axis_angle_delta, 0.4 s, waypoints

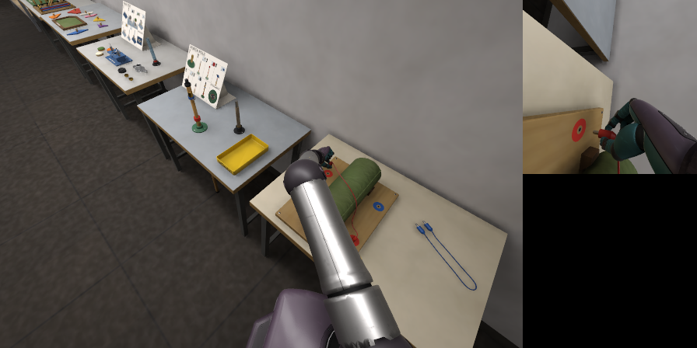R 775 130 92, 25 -67 -70, 93 36 -1, 4, tips 16 33 124, 16 59 126, 7 45 63, -10 43 56, -22 42 51. Base. Camera 14 183 895, 57 22 -79, 36 -93 0

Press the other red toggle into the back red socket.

position: 0.1 -0.4 -1.2; rotation: 0.56 -0.76 0.33 0.4; gripper: 0.0; thumb: 0.1 0.8 -0.2; index: 0.1 -0.9 -0.3; middle: 0.0 0.1 0.0; ring: 0.0 -0.1 0.1; little: 0.1 0.0 0.0
base: 0.0 0.0 0.0
